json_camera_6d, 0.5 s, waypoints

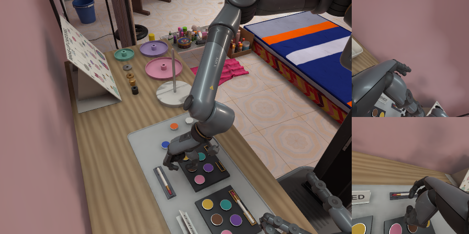R 18 161 802, 6 82 58, -98 -6 19, 9, tips 17 28 108, 25 62 109, 6 44 75, -13 40 67. L 206 148 456, -61 -59 53, 78 -56 28, 96, tips 17 13 122, 29 -106 123, 6 -107 125, -18 -107 121. Camera 1544, -4 -70 -71
{"right": {"position": [0.018, 0.161, 0.802], "rotation": [-0.194, 0.576, -0.794, -0.979, -0.061, 0.194], "gripper": 0.009, "thumb": [0.017, 0.028, 0.108], "index": [0.025, 0.062, 0.109], "middle": [0.006, 0.044, 0.075], "ring": [-0.013, 0.040, 0.067]}, "left": {"position": [0.206, 0.148, 0.456], "rotation": [-0.126, -0.583, -0.803, 0.781, -0.557, 0.282], "gripper": 0.096, "thumb": [0.017, 0.013, 0.122], "index": [0.029, -0.106, 0.123], "middle": [0.006, -0.107, 0.125], "ring": [-0.018, -0.107, 0.121]}}

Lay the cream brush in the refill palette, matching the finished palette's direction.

{"right": {"position": [-0.018, 0.167, 0.810], "rotation": [-0.103, 0.657, -0.747, -0.993, -0.028, 0.113], "gripper": 0.007, "thumb": [0.017, 0.027, 0.108], "index": [0.025, 0.062, 0.109], "middle": [0.006, 0.044, 0.076], "ring": [-0.013, 0.040, 0.067]}, "left": {"position": [0.206, 0.148, 0.456], "rotation": [-0.126, -0.583, -0.803, 0.782, -0.556, 0.281], "gripper": 0.096, "thumb": [0.017, 0.013, 0.122], "index": [0.029, -0.106, 0.124], "middle": [0.006, -0.107, 0.125], "ring": [-0.018, -0.107, 0.121]}}
